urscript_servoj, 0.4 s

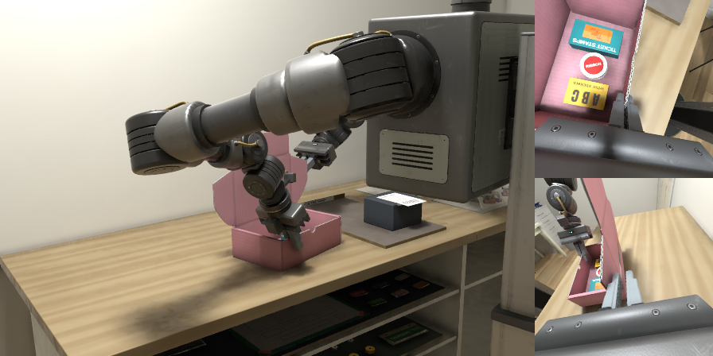R joints 82 40 -108 68 -21 55 -128, 616 -192 160, -5 90 -44, 100 6 0, 10. L joints 73 24 -99 110 -49 -16 78, 434 14 52, 2 -50 -87, -100 -5 0, 3. Torso joints 786. Base. Camera -383 914 492, 69 -69 -23, -71 -70 -3
servoj([1.4299, 0.6940, -1.8820, 1.1915, -0.3712, 0.9618, -2.2404]) # right
rq_move(232) # right
servoj([1.2739, 0.4194, -1.7208, 1.9121, -0.8572, -0.2802, 1.3653]) # left
rq_move(249) # left
set_torso([0.786])
set_base([0.000, 0.000, 0.0000])

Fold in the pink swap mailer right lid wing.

servoj([1.4144, 0.7481, -1.8475, 1.3681, -0.3662, 0.8295, -2.2048]) # right
rq_move(128) # right
servoj([1.2670, 0.4208, -1.7219, 1.8995, -0.8511, -0.2740, 1.3508]) # left
rq_move(255) # left
